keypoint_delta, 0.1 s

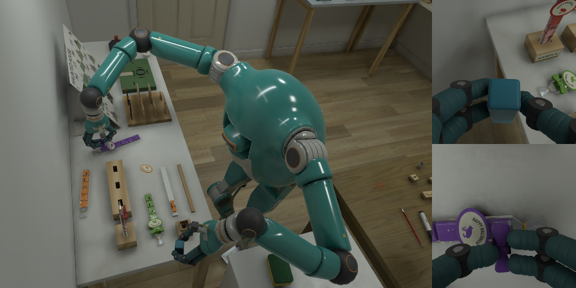R -337 1000 868, 1 100 1, -83 1 -55, 7, tips 0 -13 129, 12 11 131, -12 10 131. L 1 868 397, -70 72 2, 3 0 100, 17, tips 0 17 145, 12 -17 146, -12 -17 146. Base. Camera 1040, 8 74 67, 99 -11 0

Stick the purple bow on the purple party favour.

R502519498494500495505500503t500505498i500494497m500494497 L500500500500500485501500515t500473486i500522491m500524488 B500500500
